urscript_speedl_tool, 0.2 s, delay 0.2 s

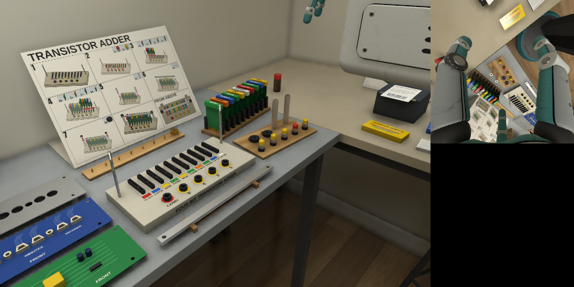R 302 129 809, 0 100 0, -73 0 -69, 158, tips 0 -90 147, 85 -28 147, 53 73 147, -53 73 147, -85 -28 147. Base. Camera 441, -2 50 86, 100 4 0

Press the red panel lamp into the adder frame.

speedl(in_tool([0.001, 0.000, 0.056, 0.00, 0.00, 0.00]), a=5)
rq_move(0)
set_thumb([0.000, 0.000, 0.000])
set_index([0.000, 0.000, 0.000])
set_middle([0.000, 0.000, 0.000])
set_ring([0.000, 0.000, 0.000])
set_little([0.000, 0.000, 0.000])
set_base([0.000, 0.000, 0.00])
